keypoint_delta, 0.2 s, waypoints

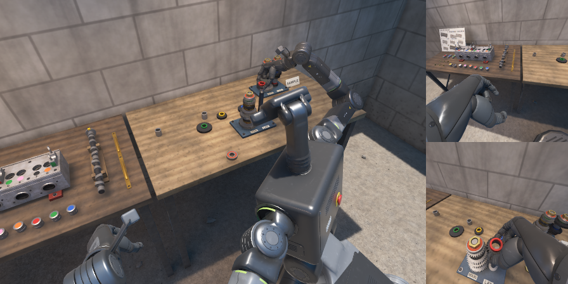R 195 612 1061, -46 86 -22, -43 0 90, 23, tips 15 20 124, 15 71 125, 6 45 63, -10 43 56, -22 41 51. L -232 586 303, 27 87 42, 83 0 -55, 26, tips 15 -18 125, 15 -75 125, 7 -43 74, -10 -40 66, -22 -39 59. Base. Camera 842, -3 67 74, 100 5 0

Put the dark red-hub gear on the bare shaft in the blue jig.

R509502503494500512506500486t502521495i503480494m500500501r500500500l501500500 L500500500496500502504500497t500500500i500501500m500500500r500500500l500500499 B500500500
